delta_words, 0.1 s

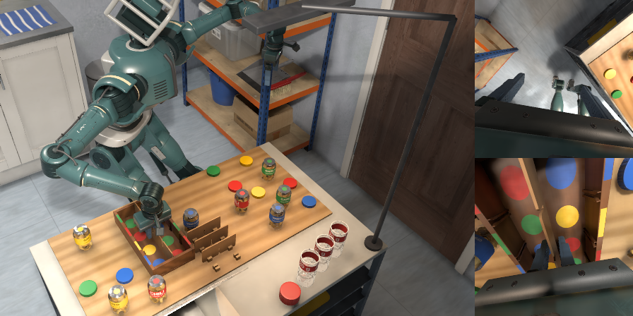R -233 1245 1013, -8 99 12, -82 1 -58, 20. L 175 1040 1671, 0 100 0, -32 0 -95, 110. Base. Camera 1292, 2 67 75, 100 -4 0

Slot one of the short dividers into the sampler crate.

R right 6 up 46 near 3 tipnear 6 cw 2 tipright 4 L up 1 B500500500
